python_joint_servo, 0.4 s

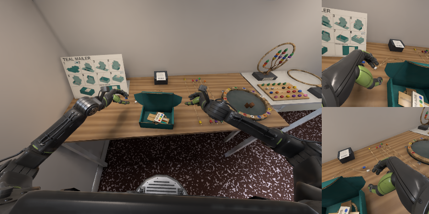R joints 45 51 -60 120 16 -63 120, 533 -146 965, 41 59 -70, 82 -58 0, 37, tips 15 21 124, 24 73 126, 6 73 125, -10 40 66, -21 39 60. L joints 19 51 -24 114 38 -47 76, 534 221 961, 32 -63 -71, -92 -38 -8, 37, tips 15 -21 124, 24 -73 125, 6 -73 125, -10 -40 66, -22 -39 59. Torso joints 453. Base. Head 2 50. Camera 99 3 1418, 64 2 -77, 4 -100 0
right.servo_j([0.782, 0.883, -1.048, 2.089, 0.284, -1.104, 2.101])
right.gripper.move(0.037)
right.move_thumb(0.015, 0.021, 0.124)
right.move_index(0.024, 0.073, 0.126)
right.move_middle(0.006, 0.073, 0.125)
right.move_ring(-0.010, 0.040, 0.066)
right.move_little(-0.021, 0.039, 0.060)
left.servo_j([0.336, 0.899, -0.424, 1.982, 0.667, -0.820, 1.324])
left.gripper.move(0.037)
left.move_thumb(0.015, -0.021, 0.124)
left.move_index(0.024, -0.073, 0.125)
left.move_middle(0.006, -0.073, 0.125)
left.move_ring(-0.010, -0.040, 0.066)
left.move_little(-0.022, -0.039, 0.059)
torso.move(0.453)
base.move(0.000, 0.000, 0.000)
head.move(0.036, 0.874)

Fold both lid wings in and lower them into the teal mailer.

right.gripper.move(0.038)
right.move_index(0.024, 0.073, 0.125)
right.move_middle(0.007, 0.073, 0.125)
right.move_ring(-0.010, 0.041, 0.066)
right.move_little(-0.021, 0.039, 0.059)
left.servo_j([0.347, 0.809, -0.390, 2.015, 0.533, -0.986, 1.497])
left.move_thumb(0.015, -0.020, 0.124)
left.move_index(0.023, -0.072, 0.125)
left.move_middle(0.006, -0.072, 0.125)
left.move_little(-0.021, -0.039, 0.059)
